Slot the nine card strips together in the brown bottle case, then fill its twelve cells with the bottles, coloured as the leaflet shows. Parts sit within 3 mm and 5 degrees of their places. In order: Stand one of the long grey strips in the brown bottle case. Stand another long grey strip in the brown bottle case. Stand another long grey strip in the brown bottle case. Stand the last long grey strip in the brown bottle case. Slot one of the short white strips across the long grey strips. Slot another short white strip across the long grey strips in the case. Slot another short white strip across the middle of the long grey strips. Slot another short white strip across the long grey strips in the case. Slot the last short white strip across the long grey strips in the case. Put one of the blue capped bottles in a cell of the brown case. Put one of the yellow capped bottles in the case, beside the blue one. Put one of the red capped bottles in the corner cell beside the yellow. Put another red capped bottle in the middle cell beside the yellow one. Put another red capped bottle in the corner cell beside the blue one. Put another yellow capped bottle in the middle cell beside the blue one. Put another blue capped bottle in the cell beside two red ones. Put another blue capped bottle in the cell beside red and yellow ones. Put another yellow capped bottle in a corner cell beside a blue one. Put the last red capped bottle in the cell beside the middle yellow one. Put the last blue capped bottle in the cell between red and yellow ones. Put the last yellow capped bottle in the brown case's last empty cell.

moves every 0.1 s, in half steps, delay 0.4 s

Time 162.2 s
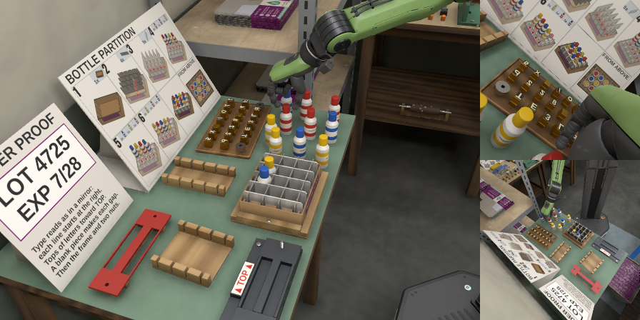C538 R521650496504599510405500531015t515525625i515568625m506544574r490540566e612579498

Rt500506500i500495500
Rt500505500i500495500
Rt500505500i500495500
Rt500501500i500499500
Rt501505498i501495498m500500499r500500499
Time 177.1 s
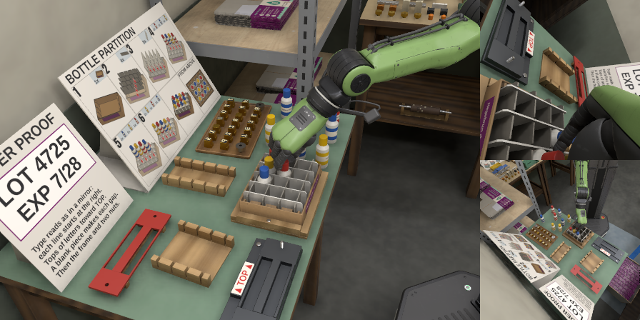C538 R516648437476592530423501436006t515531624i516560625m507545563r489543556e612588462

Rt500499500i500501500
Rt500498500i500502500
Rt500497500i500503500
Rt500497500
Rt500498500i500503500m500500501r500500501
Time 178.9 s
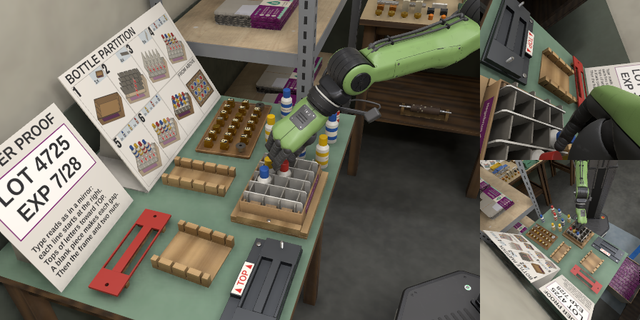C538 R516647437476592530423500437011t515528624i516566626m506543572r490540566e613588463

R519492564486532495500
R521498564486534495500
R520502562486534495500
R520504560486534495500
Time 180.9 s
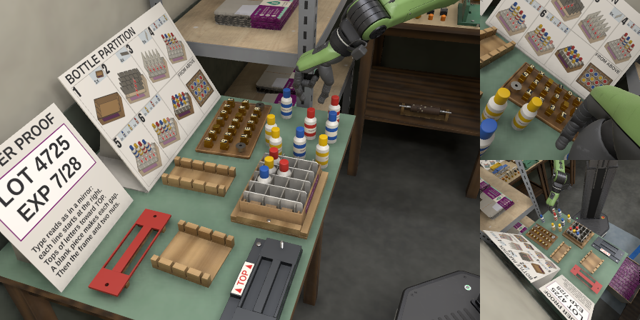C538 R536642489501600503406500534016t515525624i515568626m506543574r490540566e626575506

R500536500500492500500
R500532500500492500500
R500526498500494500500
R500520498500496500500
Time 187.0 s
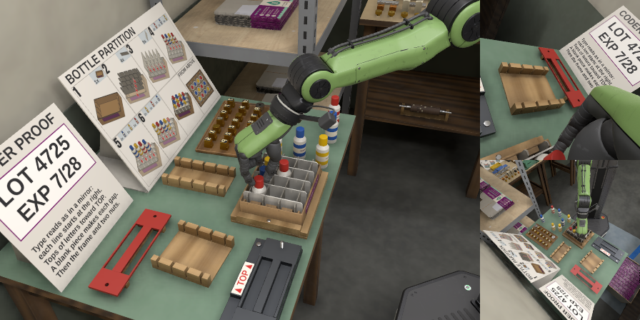C538 R502648425499600504404500472006t515531624i516560626m507544563r490542556e593583454

Rt500498500i500502500m500499500
Rt500498500i500503500m500499500
Rt500497500i499504500
Rm500501500
Rt500499500i499503500m500500502r500499502
Rm500502505r500499505
Rt500501500m500499506r500498506
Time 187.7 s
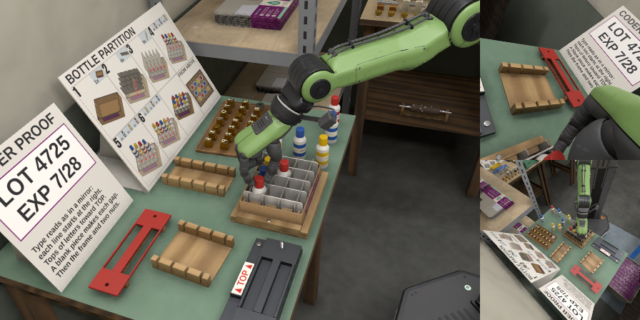C538 R502648425499600504404500472009t515529624i516562626m507543563r490542556e593583454

Rr500499506
Rm499498505r500499505
hold
Rr500500502
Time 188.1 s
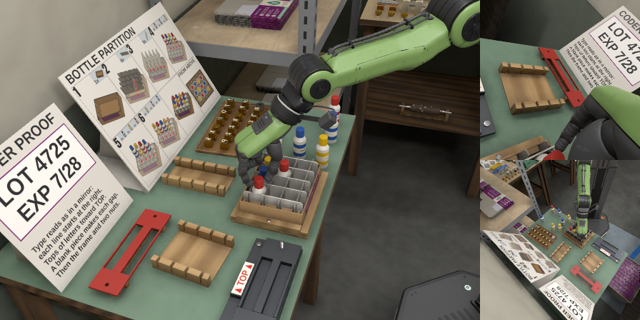C538 R502648426499600504404500472013t515527624i515566626m507544565r490541558e593583454

Rm500500502
Rm500501502
R502490502
R503470508500502500500
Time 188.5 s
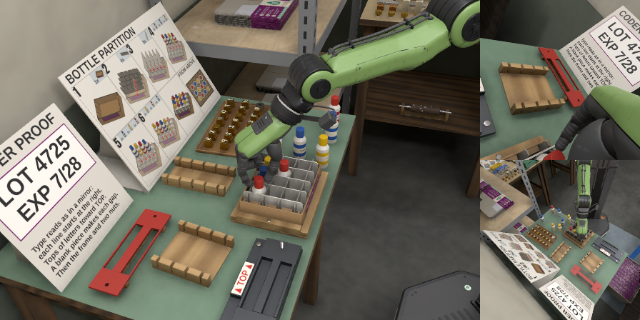C538 R502648426499600504404500472011t515528624i515566626m506542571r490540565e593583454

R506458525502506500500t500498500i501502500m500501501
R511460545502508500500m500501501
R517474567506512500500t500498500i500501500
R522488586508514501500
R525498598508514501500
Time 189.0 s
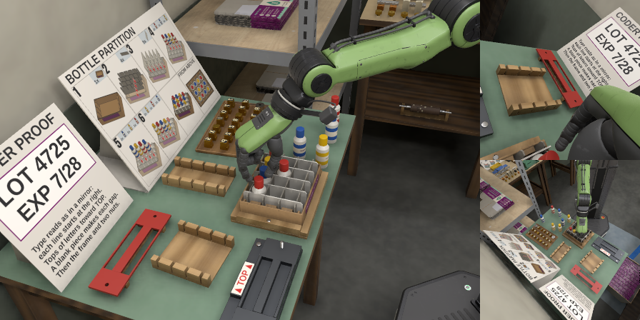C538 R503644427499600504404500473012t515528624i515567626m506543573r490540566e594583454

R527506602510514501500
R525508602510514501500
R525508598510514501500
R522506588508512503500
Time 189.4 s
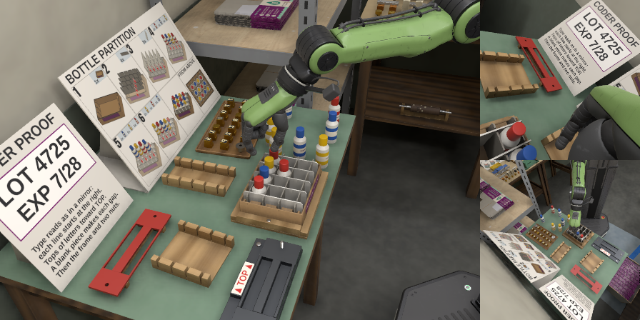C538 R506640441499600509402501482015t515526624i515568626m506543574r490540566e599585463

R519506574506512500500
R510502549504510500500
R504500524
hold
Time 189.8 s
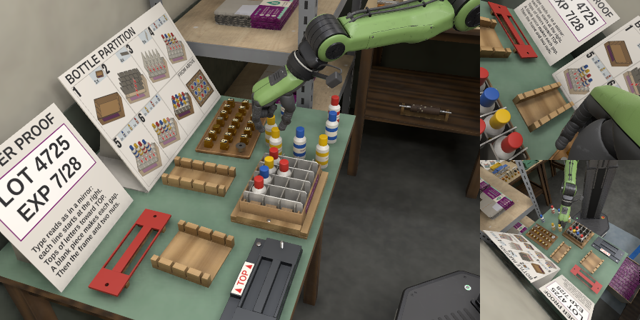C538 R511641462499599515400500492015t515526624i515568626m506543574r490540566e605585477

R500500500
hold
R500508500500498500500
R500522500
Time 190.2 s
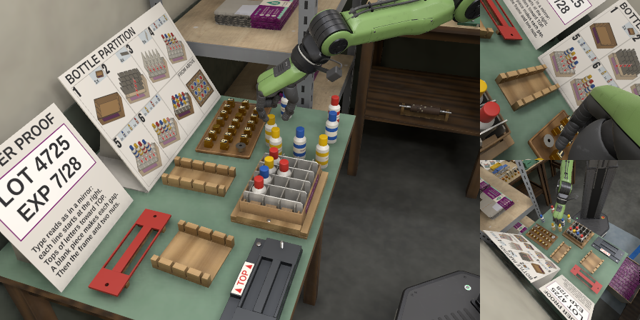C538 R513642470499599517400500497015t515526624i515568626m506543574r490540566e608584484

R500532500500496500500
R500534500500496500500
R500530498500496500500
R500524498
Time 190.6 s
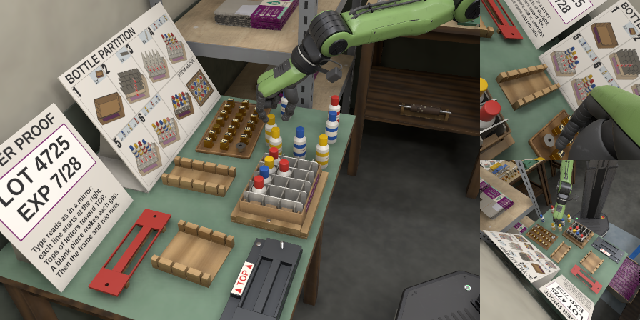C538 R513643470499598517400500496015t515526624i515568626m506543574r490540566e608584484

R500514500500498500500
R500506500
hold
hold
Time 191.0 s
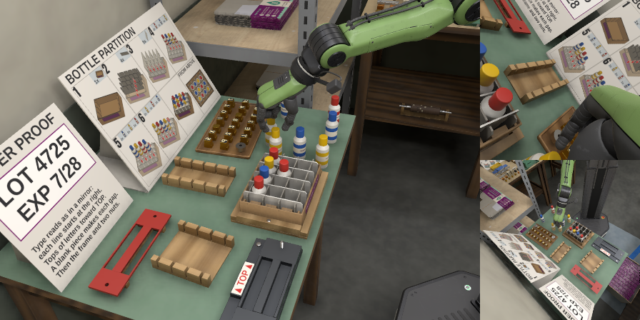C538 R513650470499598517400500494015t515526624i515568626m506543574r490540566e607584482

Rt500506500i500493500
hold
Ri501493500
Rt500505500i501492500
Rt500502500i501495499
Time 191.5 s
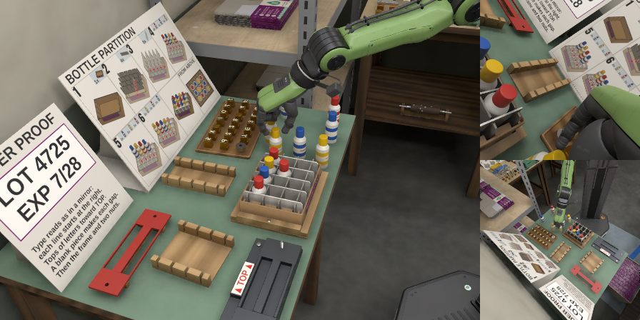C538 R513651470499598517400500493015t515526624i515568626m506543574r490540566e607584482

Rt500506498i501492497m500500499r500500499
Rt501511496i502489495m500500497r500500497
Rt501513496i501489496
Rt502514496m500500497r500500497
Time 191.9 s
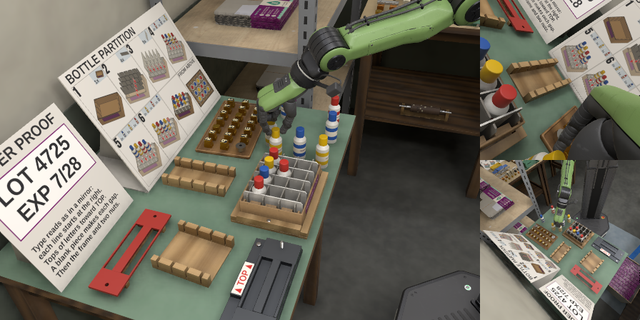C538 R513651470499598517400500493007t515531625i516561627m506544574r490540566e607584482

Rm500500497r500500497
Rt501512496i502488496m500500497
Rt501512497m500500497r500500497
hold
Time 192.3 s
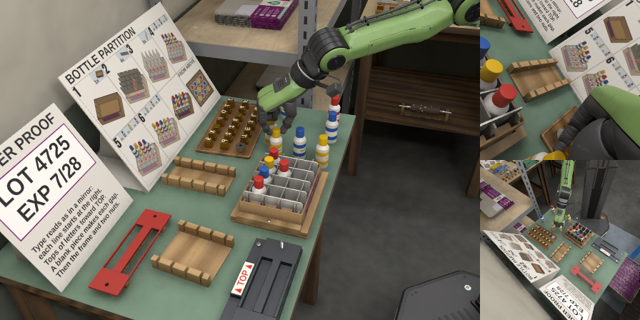C538 R513651470499598517400500493006t515531624i516560625m506544572r490540563e607584482

R500488500m500500497r500501497
R500468500500504500500
R500444498500506500500
R500428496500506500500m500500497r500501498
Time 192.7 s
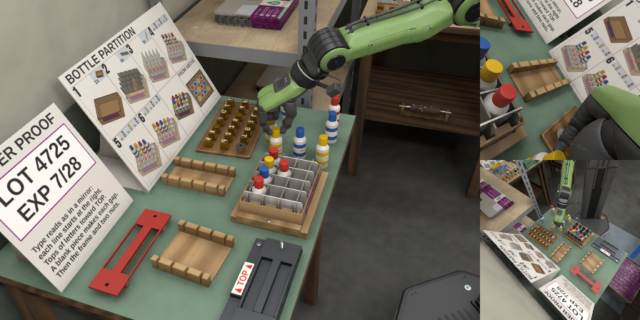C538 R513651470499598517400500493006t515531624i516560626m506544568r490540560e607584482

R501422486
R500424472500500500500
R500432448500490500500
R498442424500480502500
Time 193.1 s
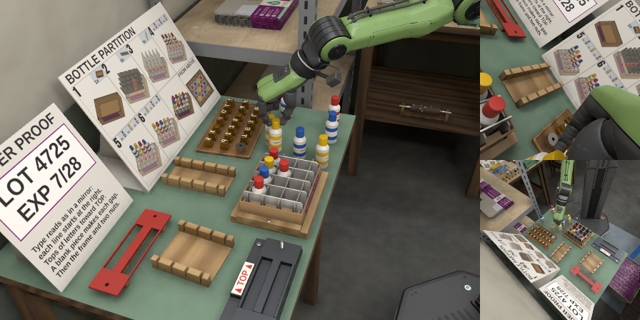C538 R513643470499598517400500496006t515531624i516560626m506544566r490541557e608584483

R499454404500472502500
R500466394500468500500
R500482394500466500500
R499498402500468500500
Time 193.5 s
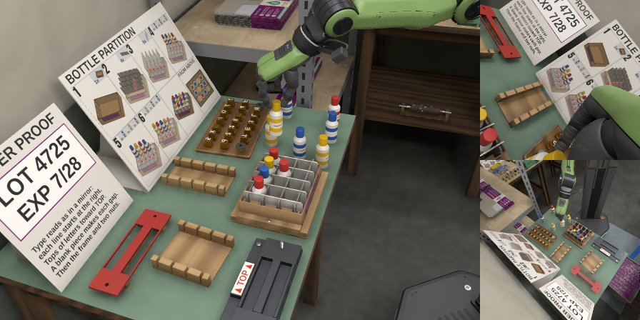C538 R513628463498598518400499493006t515531624i516560626m507544563r490542556e608584483

R500516416498474500500
R499534436498480500500
R501546458498486500500
R502546478500492500500
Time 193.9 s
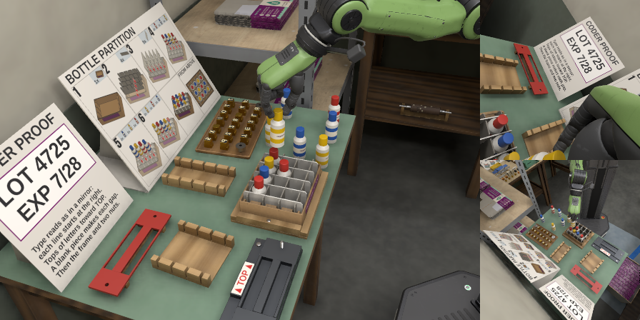C538 R513622442494598517405499470006t515531624i516560626m507544563r490542556e606586470

R501534490
R500516496
hold
R502498498500500502500
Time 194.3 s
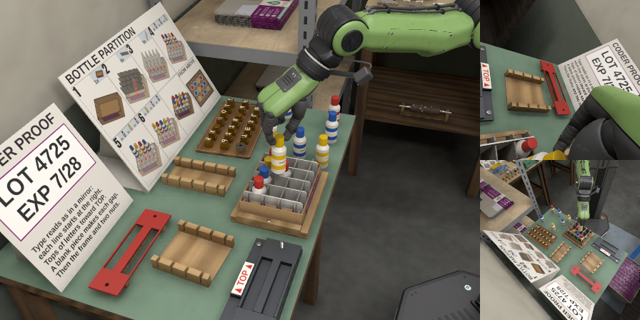C538 R513629431492598515409499458006t515531624i516560626m507544563r490542556e606587460

Rt502512496m500501499r500501500
R500500500
hold
R500500500500500498500
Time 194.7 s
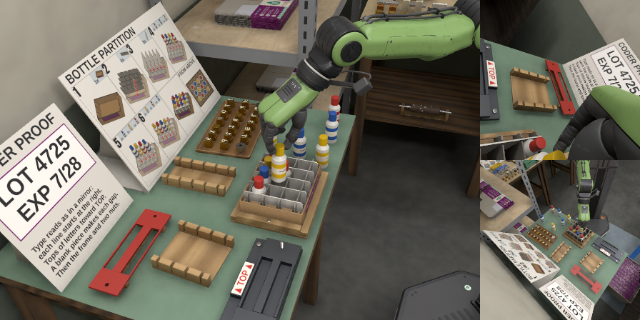C538 R513633430492598515410499457006t515531624i516560626m507544563r490542556e607587459

R500502500502498498500
R500504500502498496500
R500508500
R498512498
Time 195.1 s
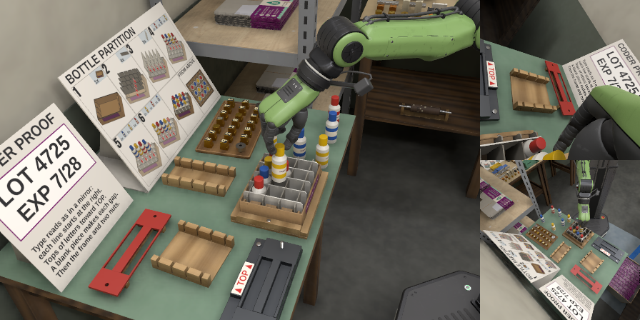C538 R513633430491598515410498457006t515531624i516560626m507545563r490543556e607587459

R500516498
R500520500500498500500
R502528500
R500538500
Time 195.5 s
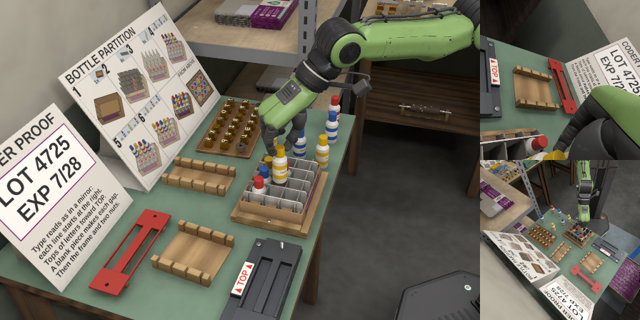C538 R513634430493598516410501457006t516531624i516560626m507545563r490543556e606587459

R500546500
R500546500
R500538500500498500500
R500524500
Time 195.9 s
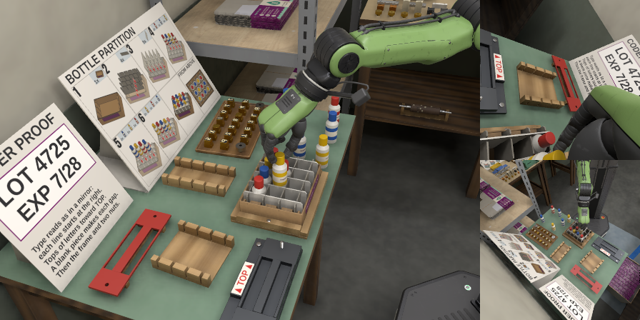C538 R513639430493598516410501456006t516531624i516560626m507545562r490543556e606587458

hold
R502502500
hold
hold
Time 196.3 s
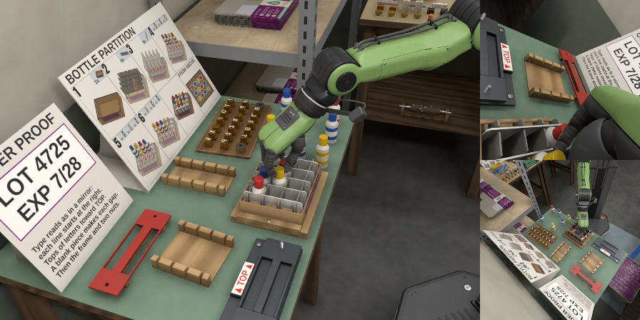C538 R513647430493598516411501455006t516531624i516560626m507545563r490543556e605587458

Rt501506499i501494499
Rt500501500i500499500
Rt500498500i500501500
Rt500497500i500502500
Rt500497499i500503499
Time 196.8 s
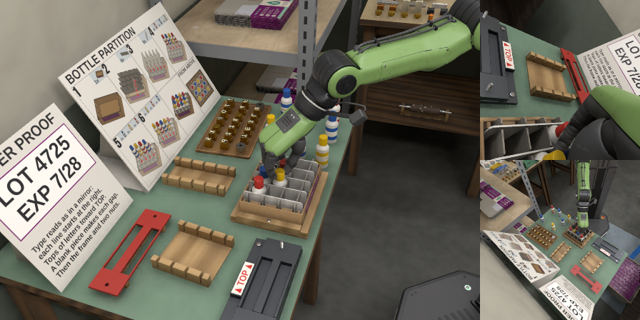C538 R513648430493598516411501455006t516531624i516560626m507545562r490543556e605587458

Rt500498500
Rt500499500i499503500m500500502r500499502
Rm500497504r500498506
Rt500501500m500500506r500497507
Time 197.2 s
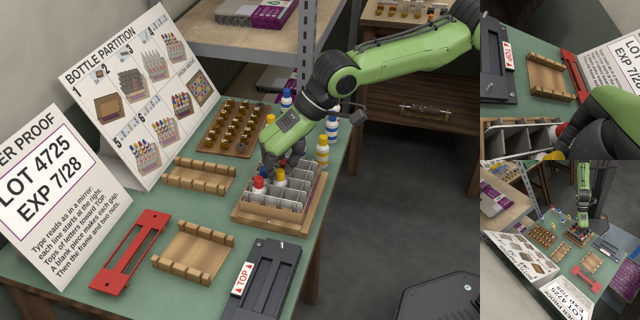C538 R513648430493598516411501455009t515529624i516562626m507545562r490543556e605587458

Rm500498506r500498506
Rm500501507r500499505
Rr500500503
hold
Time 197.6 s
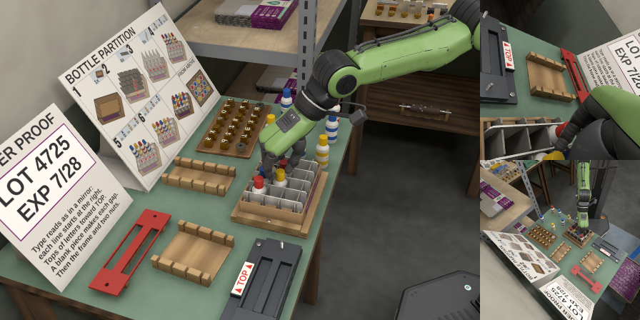C538 R513648430493598516411501455013t515527624i515565626m507544564r490542558e605587458

R500488502m499500502
R502466506500502500500
R507452517500506500500t499497500i500502499
R512452531500508502500m500500501
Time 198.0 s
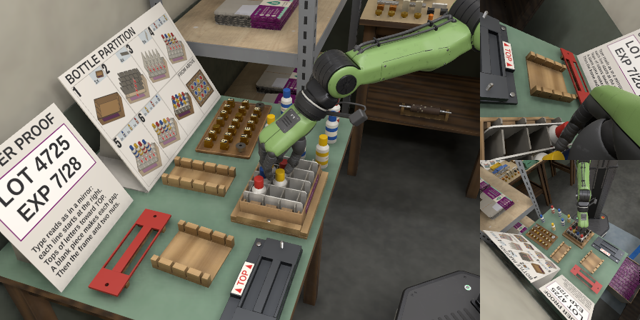C538 R513648430493598516411501455011t515528624i515566626m507543572r490540565e605587458

R518464551500512502500t500498500
R525478570502516502500t500499500i500502500
R530494584502520500500
R533506595502522500500
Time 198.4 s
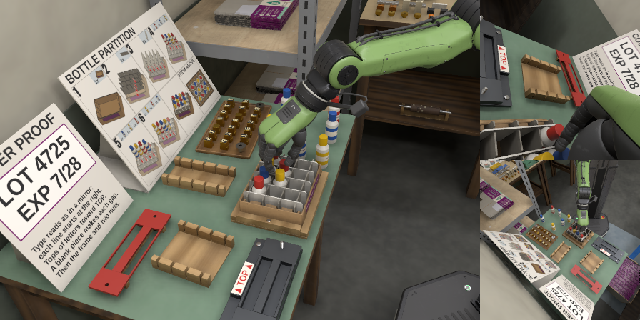C538 R513643431493598516410501457012t515528624i515566626m506543574r490540566e607587459

R535514597502522500500
R533518595502522500500
R530516584502518500500
R525512570502514500500
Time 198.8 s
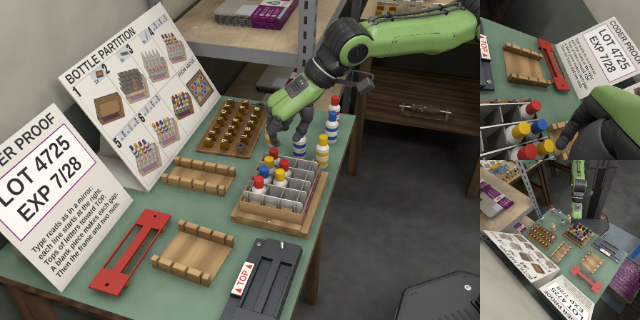C538 R518637444493598518406500467015t515526624i515568625m506543574r490540566e613588470

R517508547502510500500
R506504523
hold
R500500500
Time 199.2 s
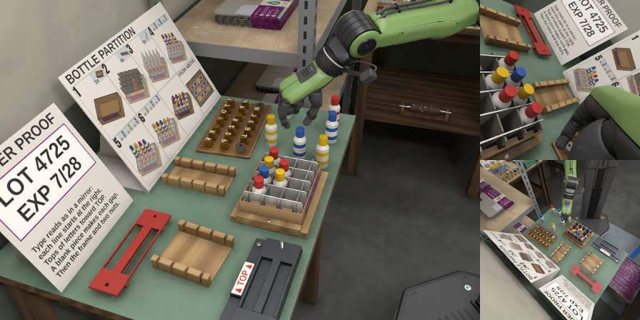C538 R525641463496598520402500481015t515525624i515568625m506543574r490540566e619585485

hold
R500508500
R500522500500498500500
R500534500500496500500
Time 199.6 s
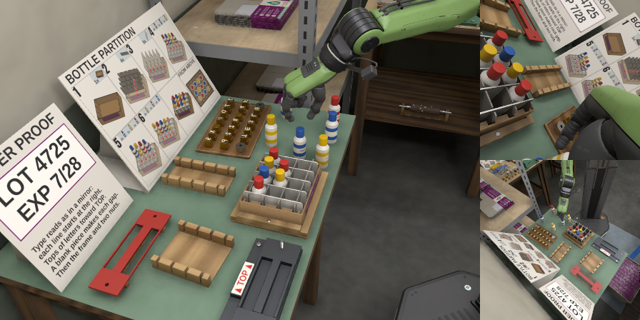C538 R527642469497598520401500486015t515525624i515568625m506543574r490540566e621584489

R500534500500496500500
R500530498500496500500
R500522498
R500514500500498500500
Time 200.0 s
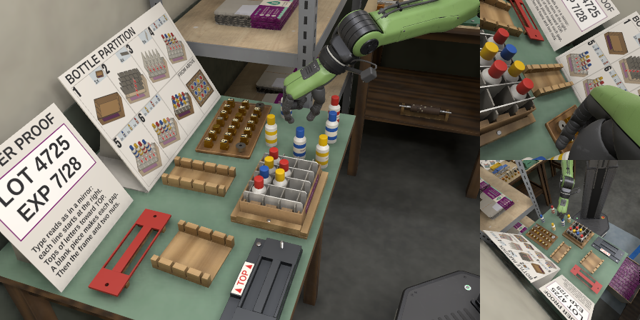C538 R527644470497598520401500485015t515525624i515568625m506543574r490540566e621584489

R500506500
hold
hold
Rt500505500i500497500
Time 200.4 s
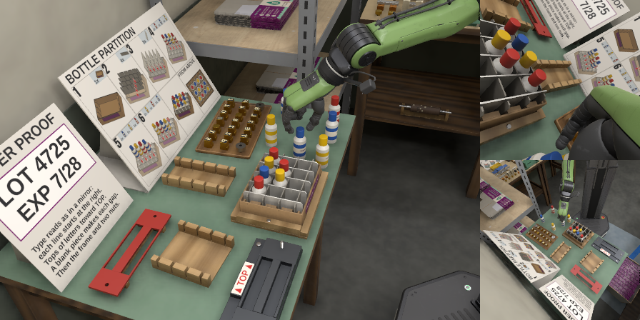C538 R527650469497598520402500483015t515525624i515568625m506543574r490540566e621585487

hold
Ri500496500
Rt500504500i500496500
Rt500503500
Rt500503500i500496500
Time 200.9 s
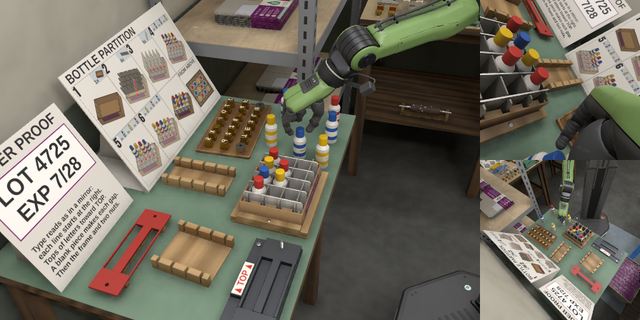C538 R527651469496598520402500482015t515526624i515568625m506543574r490540566e620585487

Rt500499500i499500500
Rt500504499i500496499m500500499
Rt501508498i501492498m500500497r500501498
Rt501512497i502490497r500500497
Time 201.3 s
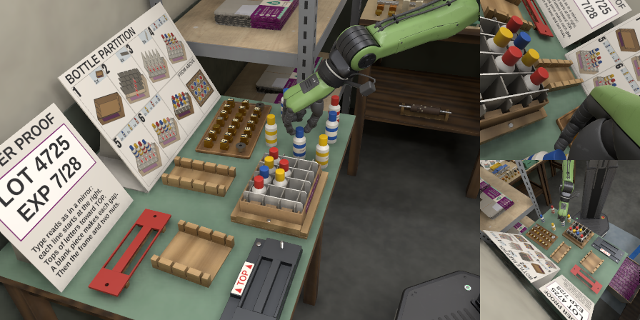C538 R527651469496598520402500482007t515531624i515564625m506543574r490540566e620585487

Rm500500497
Rt501512497i502490497m500500497r500500497
Rm500500497r500500497
Rm500500497
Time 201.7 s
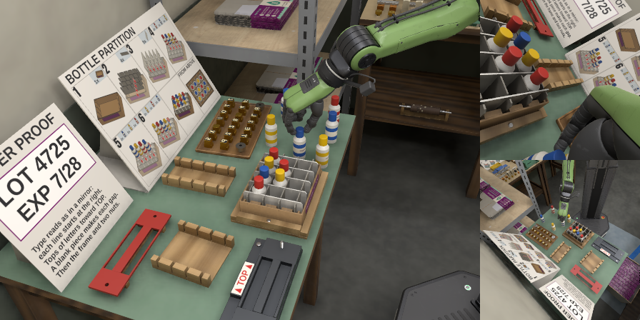C538 R527651470496598520402500482005t515532624i515562625m506544573r490541565e620585487

Rt501511497m500500497r500500497
R500490500
R500472500500502500500m500500497r500501497
R500448498500504500500
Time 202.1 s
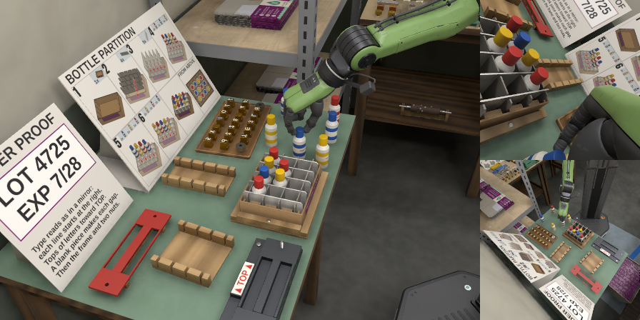C538 R527651470496598520402500482005t515533624i516562625m506544569r490540561e620585487

R498430494500506500500m500500497
R493426481m500501498r500501499
R487432463500496502500
R478446438500488502500
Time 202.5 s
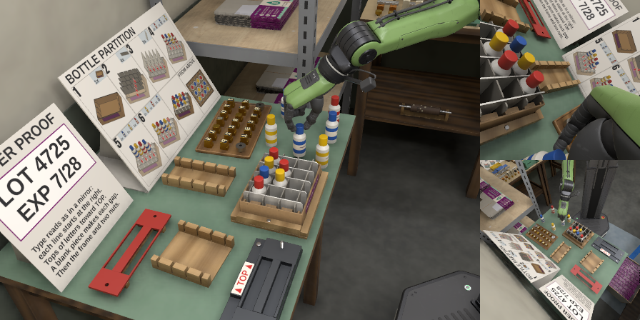C538 R527647470496598521401500483005t515533624i516562625m506544566r490541558e621584487

R472462420500482502500m500501499r500501499
R470478414500478500500
R474492422500478500500
R480506440500484500500
